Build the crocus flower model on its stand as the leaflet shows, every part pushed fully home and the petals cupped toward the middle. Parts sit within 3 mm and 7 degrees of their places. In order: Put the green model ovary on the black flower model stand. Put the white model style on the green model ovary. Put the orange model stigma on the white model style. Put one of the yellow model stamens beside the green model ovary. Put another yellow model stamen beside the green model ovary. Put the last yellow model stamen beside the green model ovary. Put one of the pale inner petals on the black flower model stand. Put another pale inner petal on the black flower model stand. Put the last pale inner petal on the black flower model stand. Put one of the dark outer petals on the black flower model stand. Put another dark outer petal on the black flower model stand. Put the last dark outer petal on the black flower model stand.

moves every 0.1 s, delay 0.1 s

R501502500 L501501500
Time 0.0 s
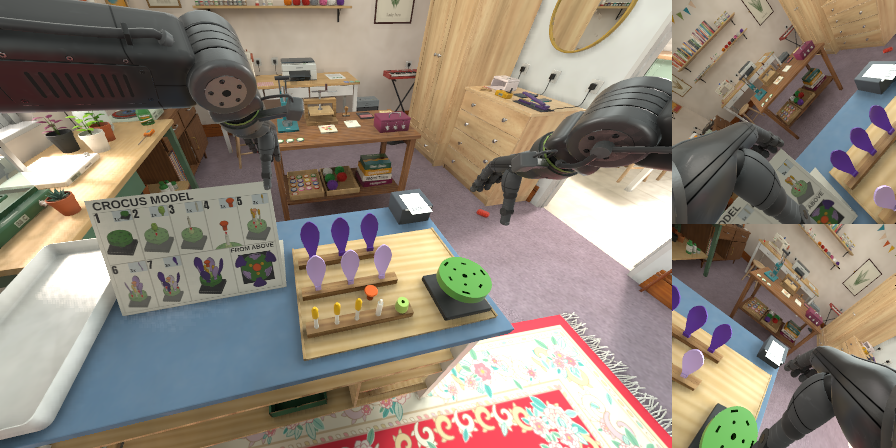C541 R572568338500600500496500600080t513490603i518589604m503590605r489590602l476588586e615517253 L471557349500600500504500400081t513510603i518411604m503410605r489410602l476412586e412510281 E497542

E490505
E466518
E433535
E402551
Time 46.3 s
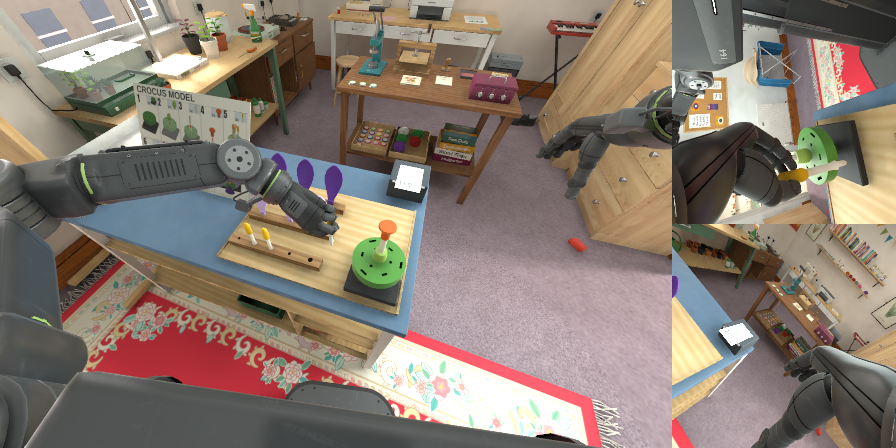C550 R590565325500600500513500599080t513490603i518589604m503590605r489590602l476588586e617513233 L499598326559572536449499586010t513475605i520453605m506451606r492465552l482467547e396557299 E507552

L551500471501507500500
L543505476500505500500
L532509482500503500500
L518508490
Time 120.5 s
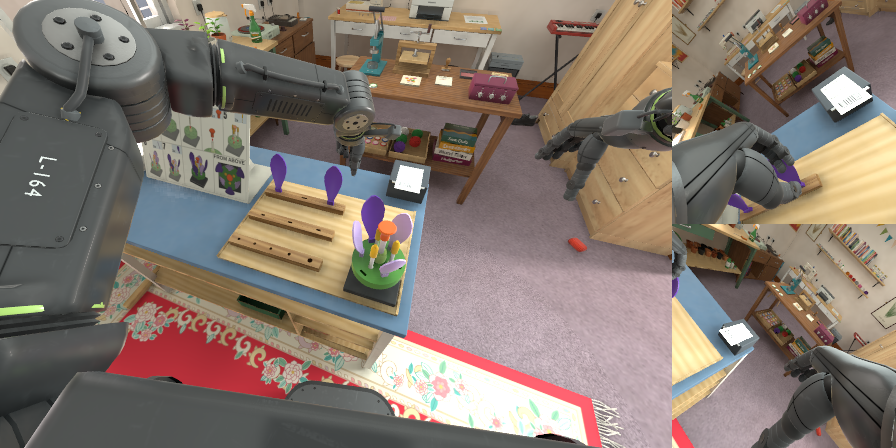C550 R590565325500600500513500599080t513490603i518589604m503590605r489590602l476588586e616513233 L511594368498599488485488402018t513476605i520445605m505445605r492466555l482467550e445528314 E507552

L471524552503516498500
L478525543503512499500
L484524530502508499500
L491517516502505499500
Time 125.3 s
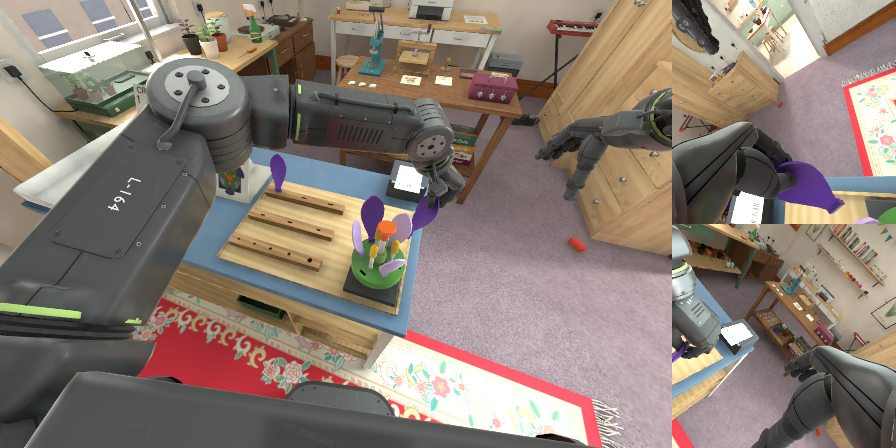C550 R590565325500600500513500599080t513490603i518589604m503590605r489590602l476588586e616513233 L553597338489599504404491475000t512466604i519456606m505456605r491465547l482465543e463539316 E507552

L500494460501522500500
L485489459501522500500e482491502
L474488462501522500500e473490503
L470491464501522500500e471493503
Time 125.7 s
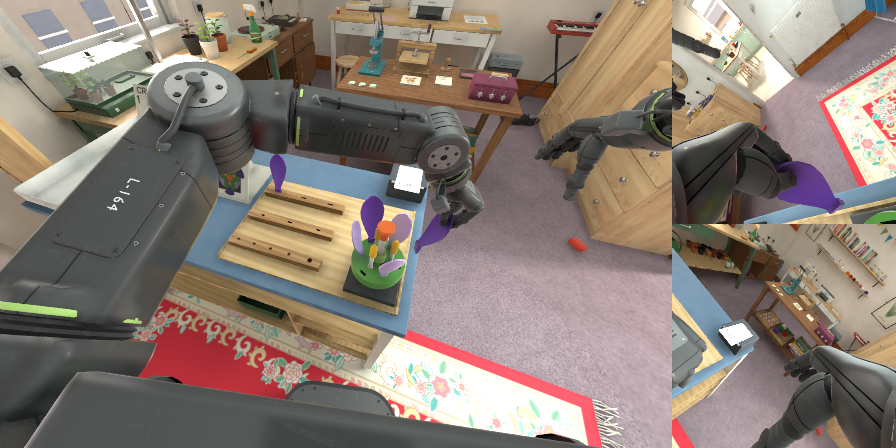C550 R589565325500600500513500599080t513490603i518589604m503590605r489590602l476588586e616513233 L556595324491599509400491502000t512466604i519456606m505456605r491465547l482465543e463540316 E507552

L472499471501521500500e474499503
L478505478501518500500
L486507487500512500500
hold
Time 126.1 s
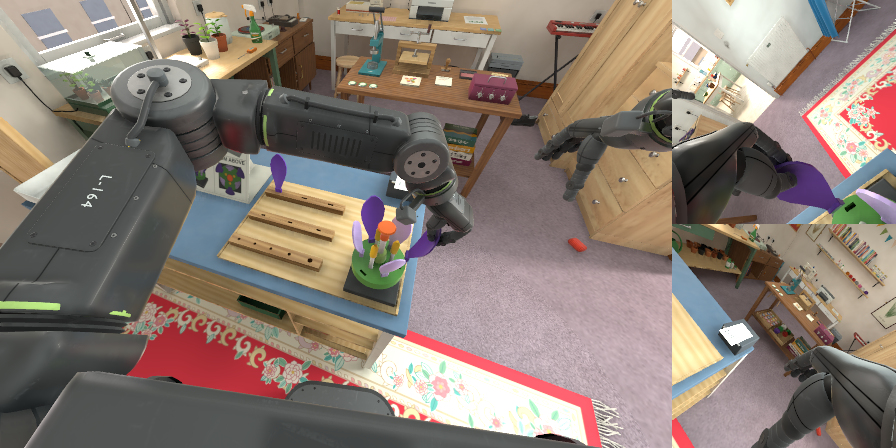C550 R590565325500600500513500599080t513490603i518589604m503590605r489590602l476588586e616513233 L546594313495599513405491529000t512466604i519456606m505456605r491465547l482465543e454540318 E507552

hold
hold
hold
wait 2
L498501500
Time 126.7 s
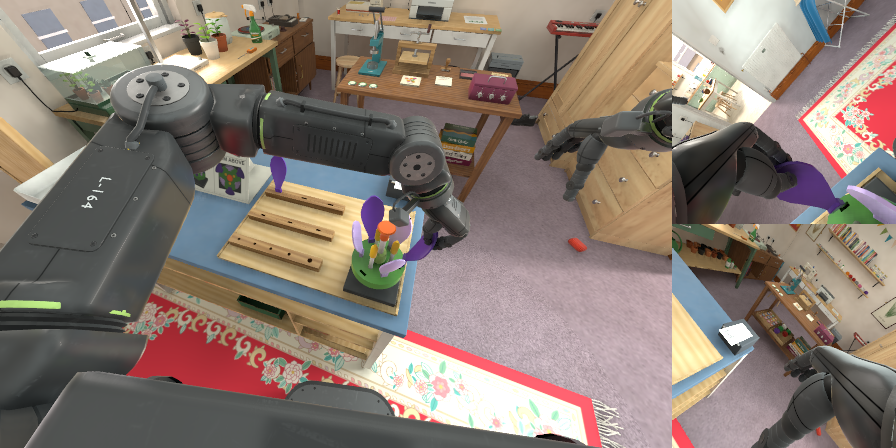C550 R590565325500600500513500599080t513490603i518589604m503590605r489590602l476588586e616513233 L545594312495599513406491532000t512466604i519456606m505456605r491465547l482465543e453541318 E507552

hold
hold
L498500499
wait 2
L498502498499501501500
L498503498499502501500
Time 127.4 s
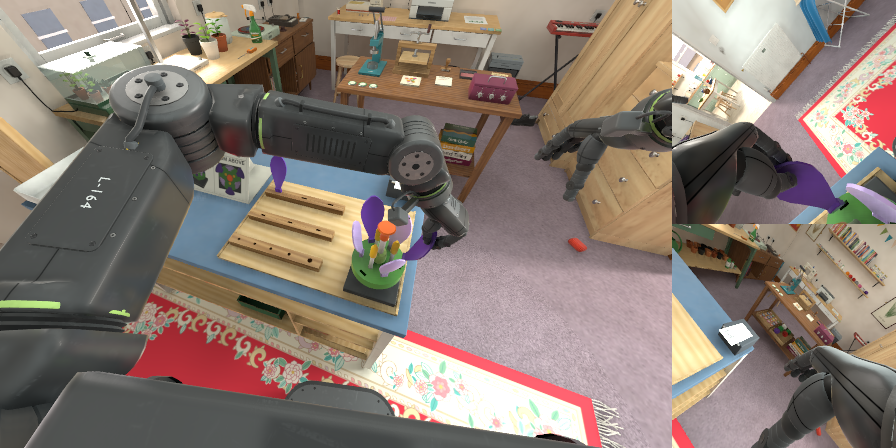C550 R590565325500600500513500599080t513490603i518589604m503590605r489590602l476588586e616513233 L545594312495599513406491532000t512466604i519456606m505456605r491465547l482465543e453541318 E507552

L498503498499502501500
L499503499
L499503499
L499504499t501483493r500499500
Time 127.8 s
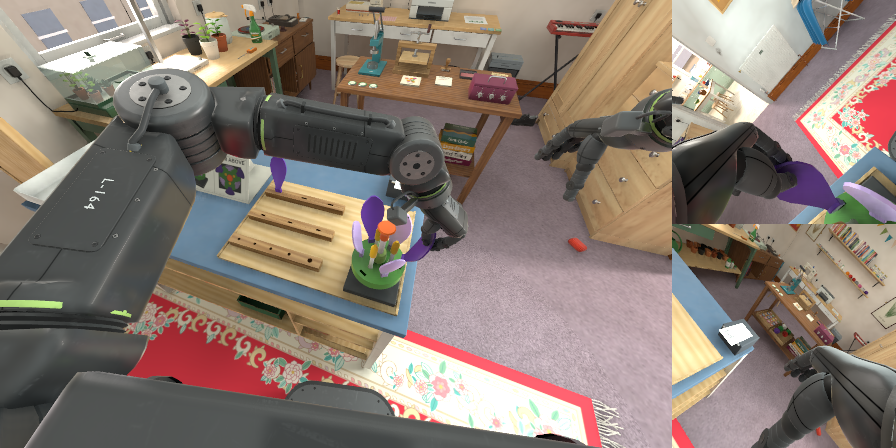C550 R590565325500600500513500599080t513490603i518589604m503590605r489590602l476588586e616513233 L545595312494599512407490534000t512466604i519456606m505456605r491465547l482465543e453542318 E507552

L499505499
L499505499
L499504499
hold
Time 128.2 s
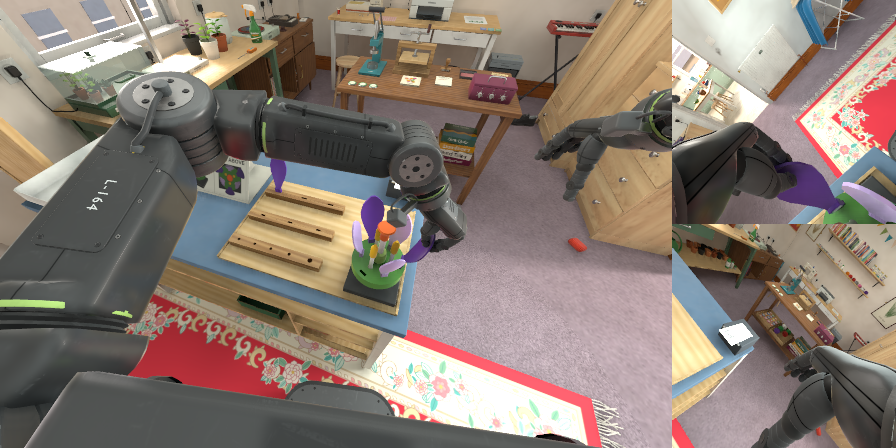C550 R590565325500600500513500599080t513490603i518589604m503590605r489590602l476588586e616513233 L545596312494599512407490534000t512466604i519456606m505456605r492464547l482465543e453543318 E507552

hold
hold
L499504499
L499508500499500501500
L499511500
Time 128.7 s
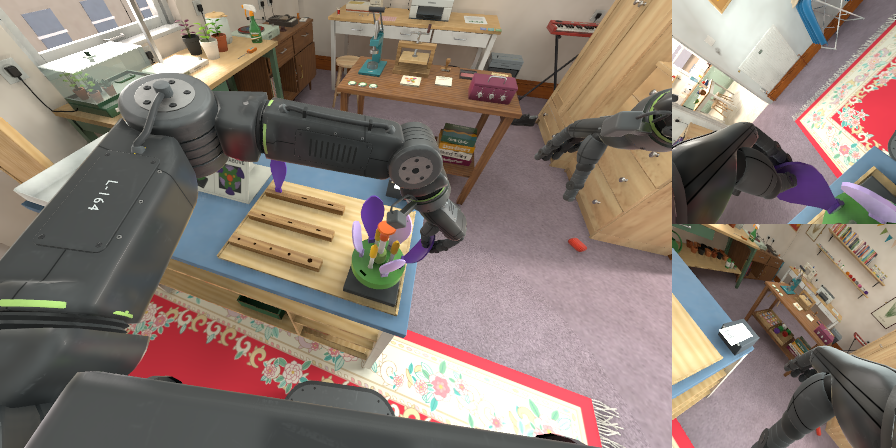C550 R590565325500600500513500599080t513490603i518589604m503590605r489590602l476588586e616513233 L545597312494599512407490534000t512466604i519456606m505456605r492464547l482465543e453543318 E507552

L499511500498500501500
L499508500
hold
hold
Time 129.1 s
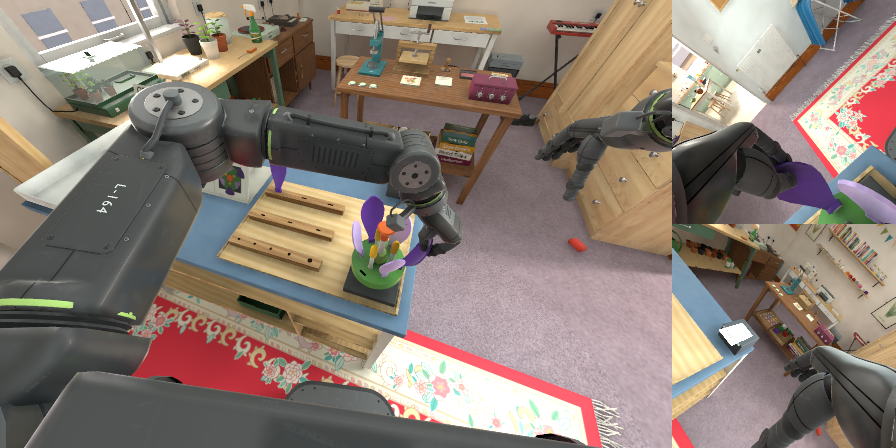C550 R590565325500600500513500599080t513490603i518589604m503590605r489590602l476588586e616513233 L545601312492599509407490534000t512466604i519456606m505456605r492464547l482465543e454546318 E507552

hold
L499501499t501491497i500505498m500504498
Lt501500500i500501500m500501500
L499500499t500501500i500499500m500499500
Lt500501500i500498500m500498500
Lt500501500i500498500m500497500
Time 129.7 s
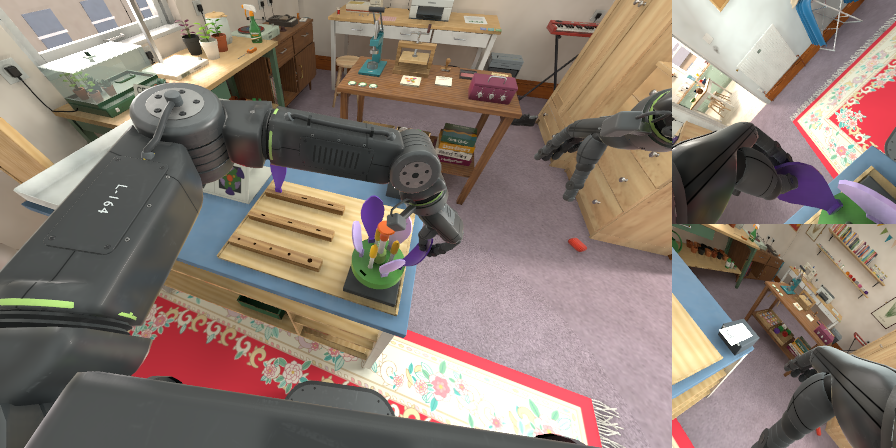C550 R590565325500600500513500599080t513490603i518589604m503590605r489590602l476588586e616513233 L545600312492599509407489534001t512468605i519455606m505455605r492464547l482465543e454546318 E507552

L499499499t500502500i500497500m500497500
L499490498t500507500i499492500m500493500r500500502l500501502
L500481497t500506500i500493500r500501503l501502503
L499474498500497500500r500502506l500502504e499480497
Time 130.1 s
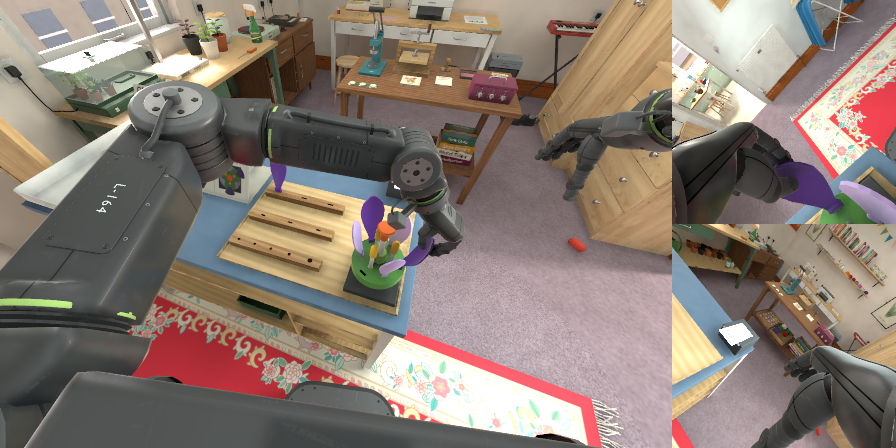C550 R590565325500600500513500599080t513490603i518589604m503590605r489590602l476588586e616513233 L545598312492599509407490534010t512472605i519449606m505449605r492464548l482466544e454545318 E507552

L497472499500494500500t501501500i501499500m500499500e497476496
L492475503499487500500t501505500i501495500m500495500r500500503e491474495
L488480507499482500500t501511500i500490500m501489500r500500502l501500501
L484485511498478499500t500516500i500485500m501484500r500500502l501500501
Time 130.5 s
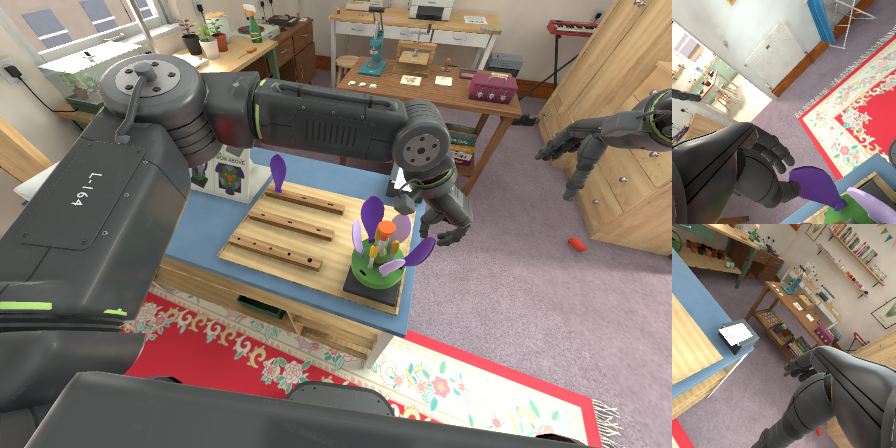C550 R590565325500600500513500599080t513490603i518589604m503590605r489590602l476588586e616513233 L544589313491599508404490525020t513477605i520444606m505444605r492466553l481467547e452538317 E507552

L482489514498477499500t500518500i500483500m500482500l501500501
L481493515499477499500t500517500i500483500m500483500l500500501
L481496516499477499500m500489500r500500501l500500502
L480497517499477499500i500494499e483482493
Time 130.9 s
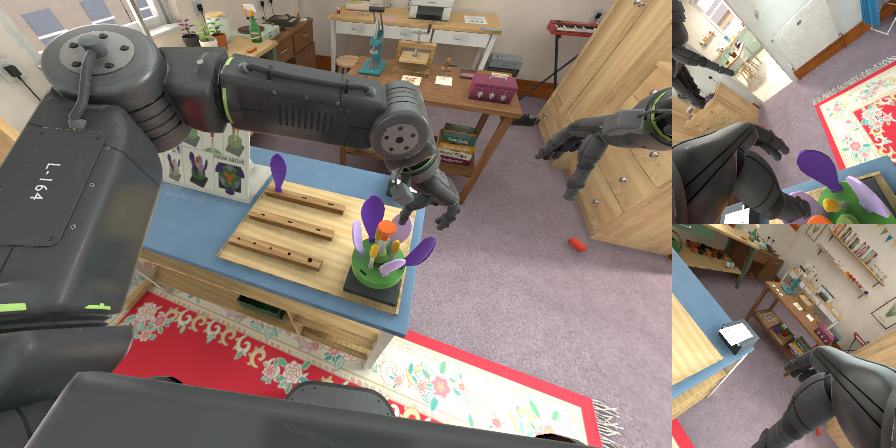C550 R590565325500600500513500599080t513490603i518589604m503590605r489590602l476588586e616513233 L538585318491600503400491497061t513497605i520424606m505423605r492466555l482467549e446532316 E507552

L480499517499476499500
L479501518499476499500
L478502519499477499500
L478503519499477499500
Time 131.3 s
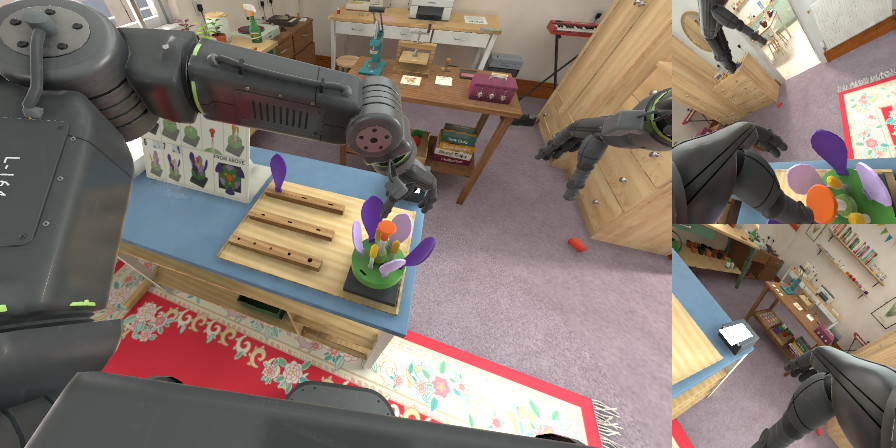C550 R590565325500600500513500599080t513490603i518589604m503590605r489590602l476588586e616513233 L531584324492600499405492468068t513501605i520420605m505420605r492466556l482467550e440527314 E507552

L478504520499477499500
L477505520499477499500
L476505521500477499500e488491494
L476505521500477499500e488492494
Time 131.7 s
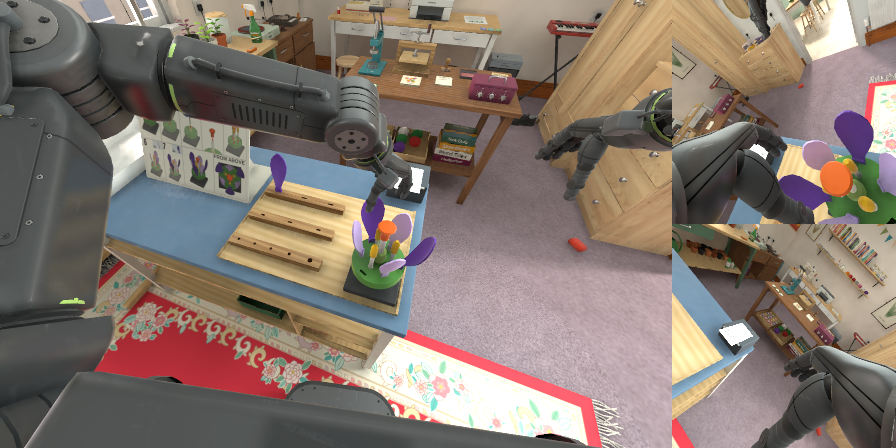C550 R590565325500600500513500599080t513490603i518589604m503590605r489590602l476588586e616513233 L524585332494600495418492443068t513501605i520420605m506420605r492466556l482467550e434526313 E507552

L475504521500477498500e489492494
L474505522500477498500
L473505523500476499500
L472505524501476499500
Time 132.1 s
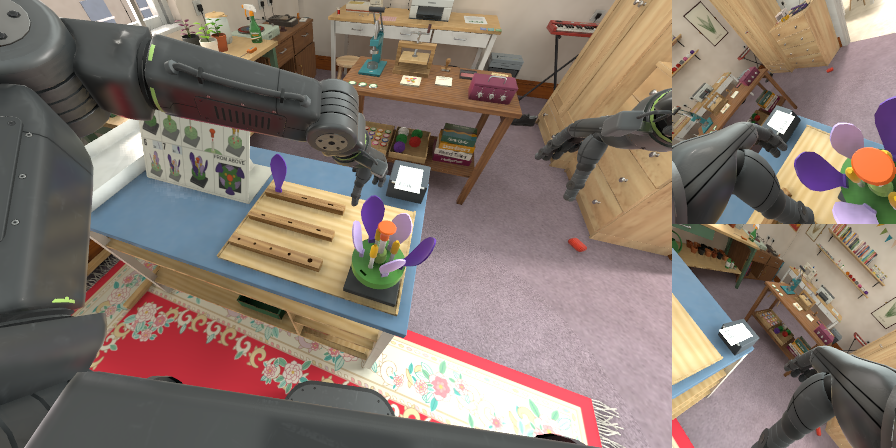C550 R590565325500600500513500599080t513490603i518589604m503590605r489590602l476588586e616513233 L515587340498600493437494422068t513501605i520420605m506420605r492466556l482467550e430525311 E507552

L471505525501477499500
L469505527501477498500
L467506528500477498500e489500496
L465506530501477499500e490499496
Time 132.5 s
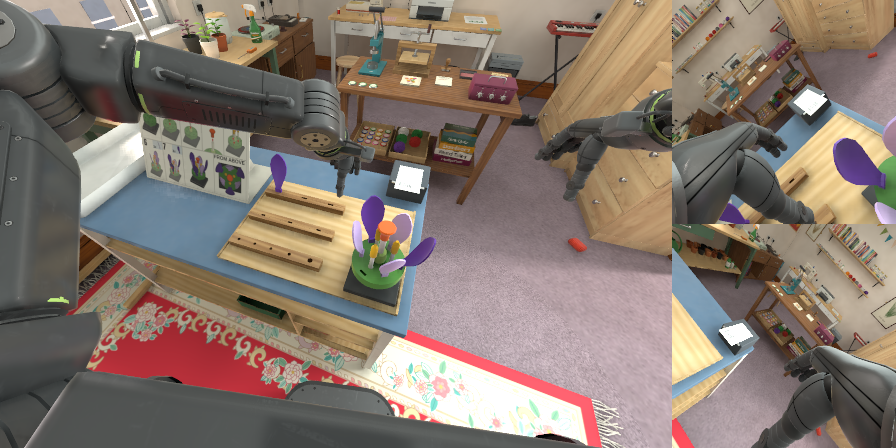C550 R590565325500600500513500599080t513490603i518589604m503590605r489590602l476588586e616513233 L506589350502600494462495408068t513501605i520420605m506420605r492466556l482467550e426526310 E507552

L464506530501477499500e491499496
L464506530501477499500
L465506529501476499500
L466506527501476499500
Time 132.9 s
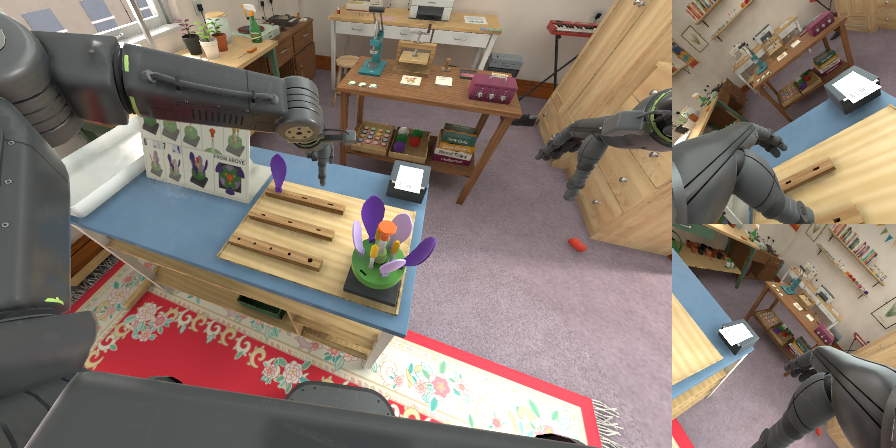C550 R590565325500600500513500599080t513490603i518589604m503590605r489590602l476588586e617513233 L495590360505600495486495401068t513501605i520420605m506420605r492466556l482467550e422527309 E507552

L467506525502476499500
L468506524502477499500
L468506524502477499500e501500500
L469506523502477499500e504499501
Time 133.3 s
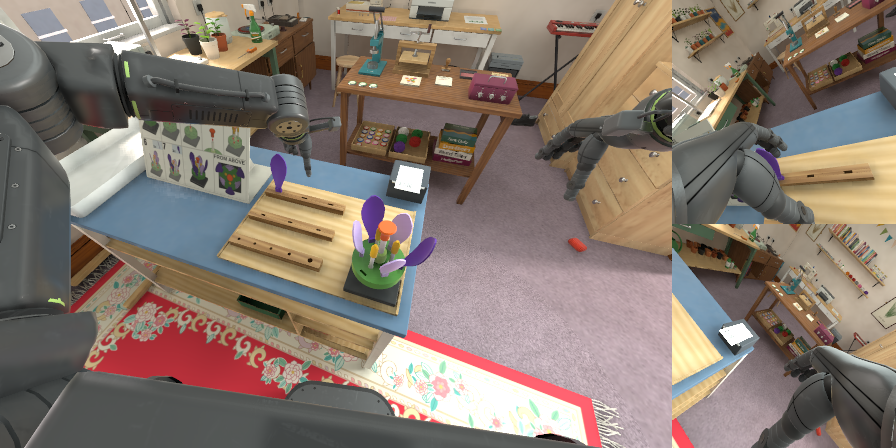C550 R590565325500600500513500599080t513490603i518589604m503590605r489590602l476588586e617513233 L482592371508600498519496402068t513501605i520420605m506420605r492466556l482467550e420529310 E507552

L471506522502477499500
L472506521502477499500
L472506521502477499500
L473507520502476500500
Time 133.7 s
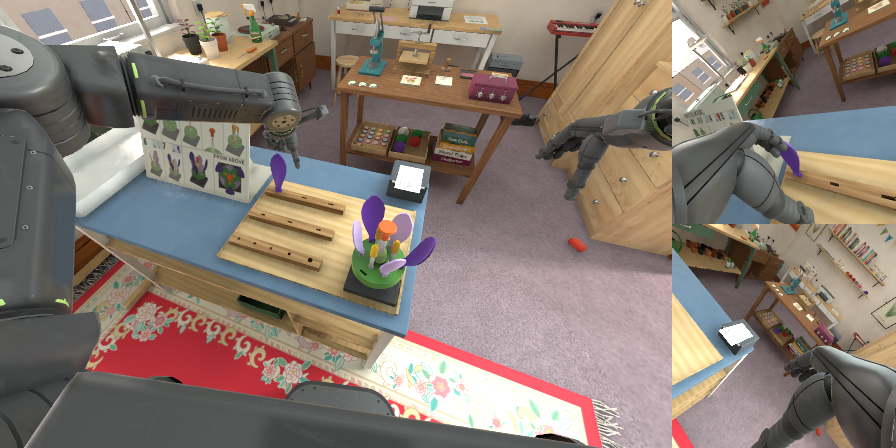C550 R590565325500600500513500599080t513490603i518589604m503590605r489590602l476588586e617513233 L472594380510599502546497411068t513501605i520420605m506420605r492466556l482467550e421530310 E507552

L475509520502476500500
L477510520502477500500
L479512519502477500500
L481513519502477500500e522509509
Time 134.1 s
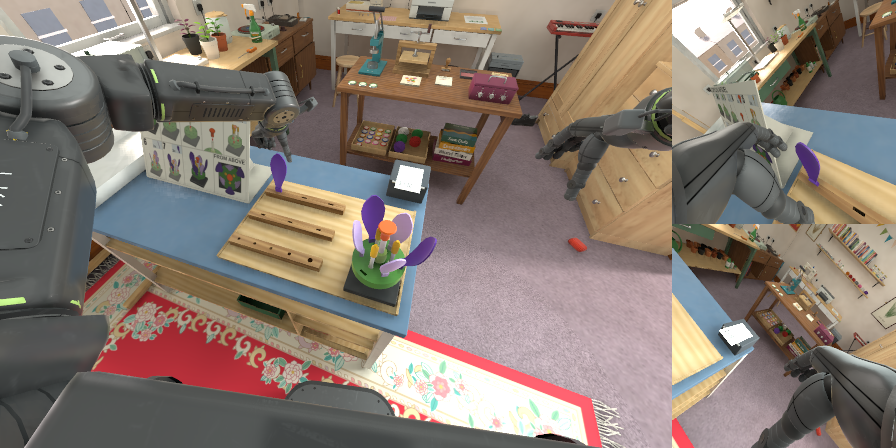C550 R590565325500600500513500599080t513490603i518589604m503590605r489590602l476588586e617513233 L464596386509599506567498426068t513501605i520420605m506420605r492466556l482467550e425534313 E507552

L484514519502477500500
L487516518502477500500
L490517517502478501500
L493516514502481501500
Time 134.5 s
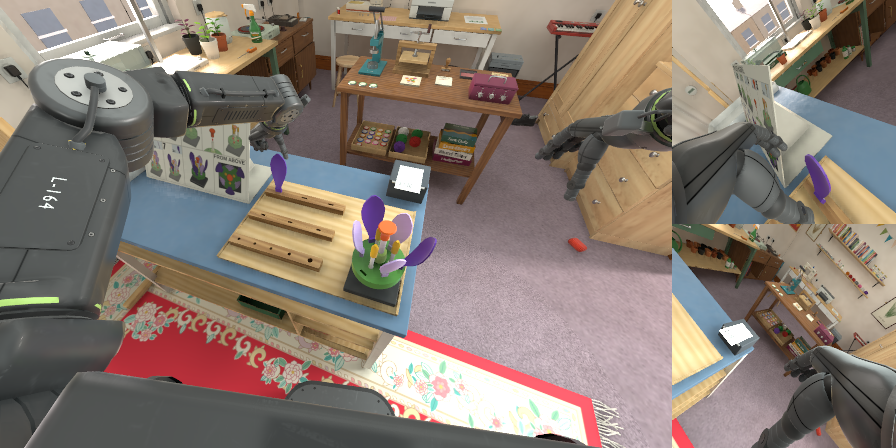C550 R590565325500600500513500599080t513490603i518589604m503590605r489590602l476588586e617513233 L458602395507599510587499451068t513501605i520420605m506420605r492466556l482467550e433539316 E507552

L496514511502485501500
L498509505502491500500
hold
hold
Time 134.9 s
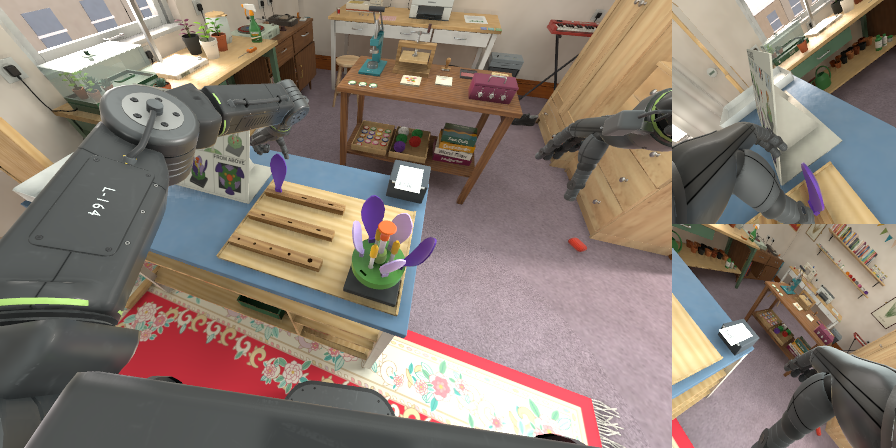C550 R590565325500600500513500599080t513490603i518589604m503590605r489590602l476588586e616513232 L456606398505599513594500466068t513501605i520420605m506420605r492466556l482467550e442547318 E507552

L499501499
hold
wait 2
Lt500501499i499499500m499505499
Lt500504499i497496500m499523493
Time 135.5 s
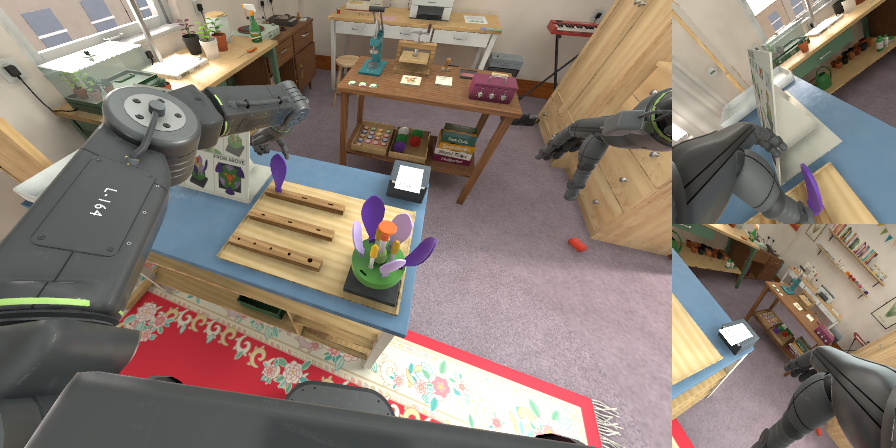C550 R590565325500600500513500599080t513490603i518589604m503590605r489590602l476588586e616513233 L456607399505599513594500467068t513501605i520420605m506420605r492466556l482467550e442547318 E507552

Lt500507499i495493499m499535478
Lt500509499i494493499m500535466
Li496495499m500521466
Lm500508482
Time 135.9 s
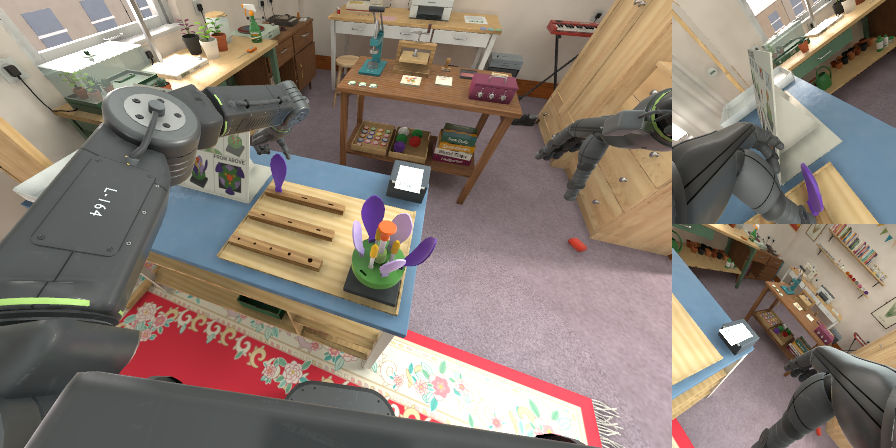C550 R590565325500600500513500599080t513490603i518589604m503590605r489590602l476588586e617513233 L456607399505599513594500467061t513507604i515413604m504455585r492466556l482467550e442547319 E507552

Lm501502494
Lm501500496
L499502499t500497501i499503501
L499509499t500495501i499505501m500500497
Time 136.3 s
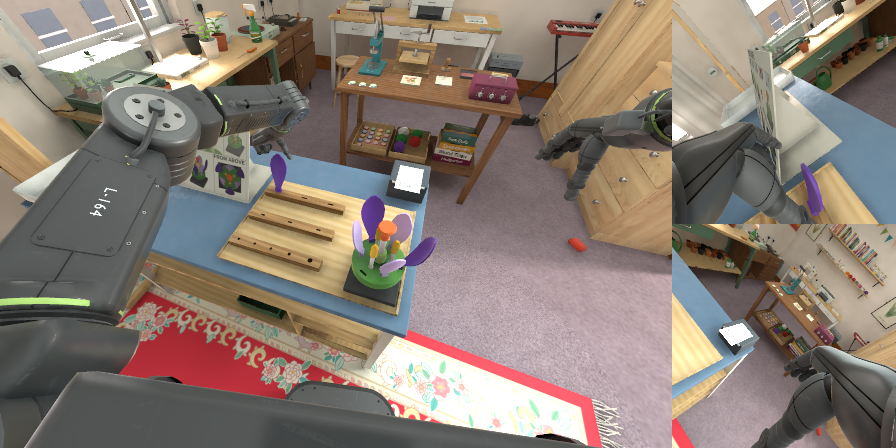C550 R590565325500600500513500599080t513490603i518589604m503590605r489590602l476588586e617513233 L456607399505599513594500467061t513511603i513411604m505463564r492466556l482467550e442547318 E507552

L499517500499500500500
L499523501t500495501i500505501
L500526501
L501525501t500491502i500509502m500500499r500500499l500500499
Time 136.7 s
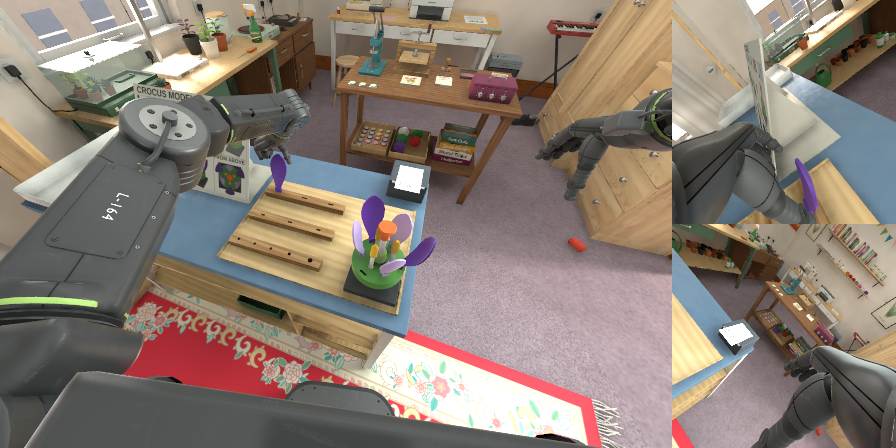C550 R590565325500600500513500599080t513490603i518589604m503590605r489590602l476588586e617513233 L456612399505599512594500467052t513505604i512417605m505463563r492466556l482467550e444551319 E507552

L501523501t500498500i500502500r500501500l501500500
L500516501t500494501i500506501r500500499
Lt500490501i501510501m500500497r500500498l500500498
Lt500502499i500498499m500500501r500499500l500500501
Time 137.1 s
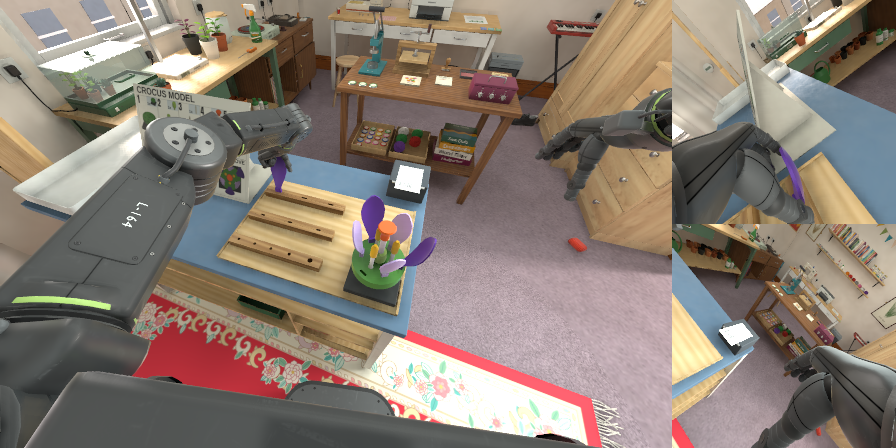C550 R590565325500600500513500599080t513490603i518589604m503590605r489590602l476588586e616513233 L457619400505599512594500467045t513500605i512422606m505463562r492467555l483467550e447557319 E507552

Lt500502499i500498499m500500501r500500501l500500501
Lt500496500i500503500m500500499r500500499l500500499
Lt501486500i501514500r500500497
Lt500503499i500496499m500500501r500500501l500500501
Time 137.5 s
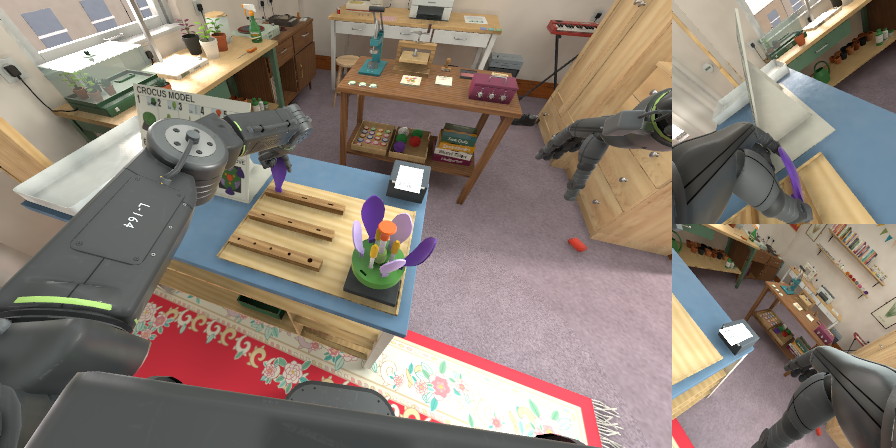C550 R590565325500600500513500599080t513490603i518589604m503590605r489590602l476588586e617513233 L457620400505599512594500467038t513496606i513427606m505463561r492466554l482467549e447557319 E507552

L499501498t500507499i500493499r500500502l500500502
Lt500499500i500501500m500500501r500500501l500500501
Lt500486500i500514500m500500497r500500498l500500498
Lt501481499i501519499m500500497l501500498
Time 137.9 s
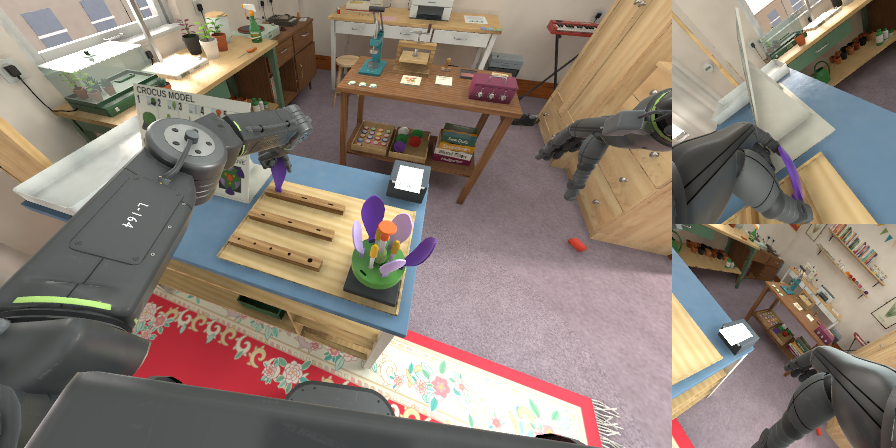C550 R590565325500600500513500599080t513490603i518589604m503590605r489590602l476588586e617513233 L457620400505599513594500467042t513498605i513424606m505463562r492466555l482467550e447557319 E507552

Lt500504499i500496499m500500501r500500501l500500501
Lt500498500i500502500m500500502r500500501l500500501
Lt500490499i501510499m500500499r500499499l500499499
Lt501484499i501516499r500500497l501500498
Ll501500498
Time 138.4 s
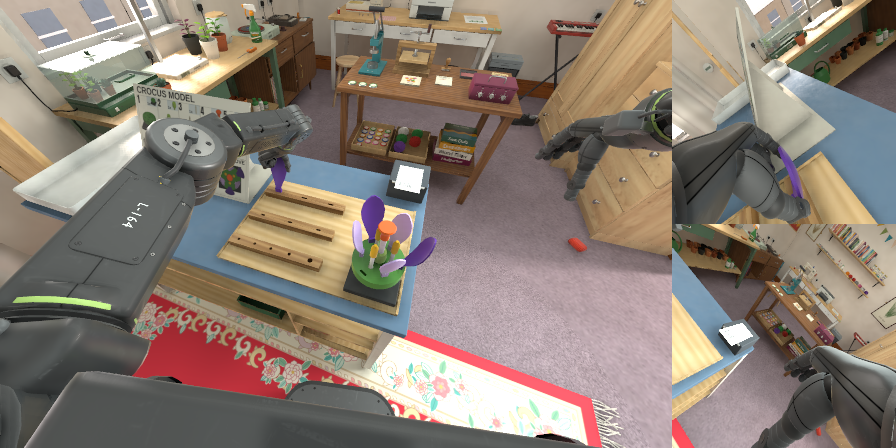C550 R590565325500600500513500599080t513490603i518589604m503590605r489590602l476588586e616513233 L457620400505599512594500467034t513493605i513429606m505463561r492466554l482467549e447557319 E507552

Lt501481497i501519497m500500497r500500498l501500498
Lr500500498l500500498
Lm500500497r500500498
Lm500500497r500500498l500500498
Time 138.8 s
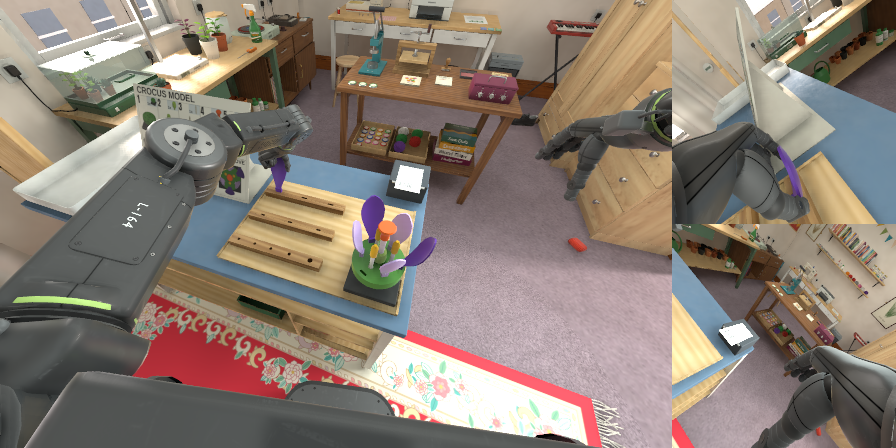C550 R590565325500600500513500599080t513490603i518589604m503590605r489590602l476588586e617513233 L457620400505599512594500467033t513492604i512431605m505463557r492466551l483467546e447557319 E507552

hold
Lm500500498r500499498l500499498
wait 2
Lm500499499r499499499l500499499
L500500498
hold
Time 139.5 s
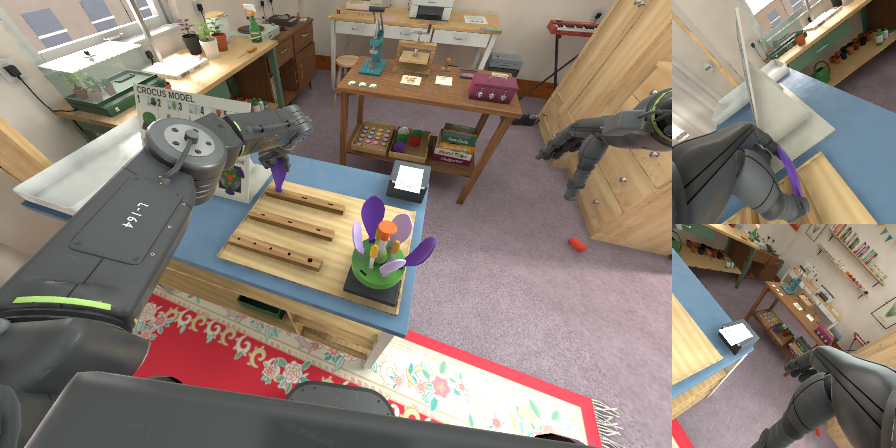C550 R590565325500600500513500599080t513490603i518589604m503590605r489590602l476588586e617513233 L457620400504599512594500467033t513492604i512431605m505463554r492465548l482466543e447557319 E507552

hold
L499500499
hold
L499495499
L499486499
